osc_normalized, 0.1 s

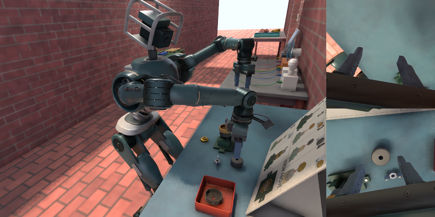R 498 -156 73, 0 0 -100, 11 -99 0, 66. L 404 245 188, 1 -1 -100, 79 -61 1, 69. Base. Camera 619 -831 544, -50 76 -41, 85 53 -5

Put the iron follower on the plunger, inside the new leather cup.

[0.000, 0.001, -0.031, 0.000, 0.000, 0.000, -0.19, 0.000, 0.000, 0.000, 0.000, 0.000, 0.000, -0.26, 0.000, 0.000, 0.000]
